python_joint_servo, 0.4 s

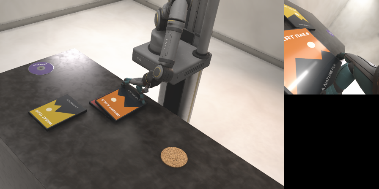R joints -53 40 -14 109 -30 63 152, 380 121 27, 7 -12 -99, 1 -99 12, 81, tips 13 -29 91, 18 107 92, 3 106 93. Torso joints 505. Camera 1227 895 879, -62 -52 -59, -70 71 10
arm.servo_j([-0.917, 0.699, -0.241, 1.905, -0.525, 1.094, 2.646])
arm.gripper.move(0.081)
arm.move_thumb(0.013, -0.029, 0.091)
arm.move_index(0.018, 0.107, 0.092)
arm.move_middle(0.003, 0.106, 0.093)
torso.move(0.505)

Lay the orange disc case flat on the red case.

arm.servo_j([-0.858, 0.623, -0.233, 1.992, -0.499, 0.946, 2.607])
arm.move_thumb(0.013, -0.026, 0.093)
arm.move_index(0.018, 0.104, 0.094)
arm.move_middle(0.003, 0.106, 0.094)
